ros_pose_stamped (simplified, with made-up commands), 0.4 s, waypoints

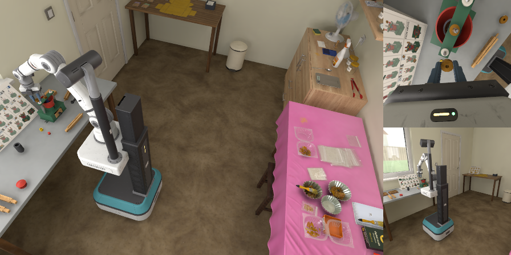R 594 -63 223, 0 0 -100, -88 -47 0, 27. Base. Camera -667 831 1441, 12 -63 -77, -96 -27 7
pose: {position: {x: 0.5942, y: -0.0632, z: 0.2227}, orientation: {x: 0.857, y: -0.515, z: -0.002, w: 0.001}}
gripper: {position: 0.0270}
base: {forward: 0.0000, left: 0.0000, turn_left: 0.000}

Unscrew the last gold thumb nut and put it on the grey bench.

pose: {position: {x: 0.5777, y: -0.0419, z: 0.2077}, orientation: {x: 0.582, y: -0.813, z: -0.002, w: 0.003}}
gripper: {position: 0.0000}
base: {forward: -0.0009, left: 0.0000, turn_left: 0.000}
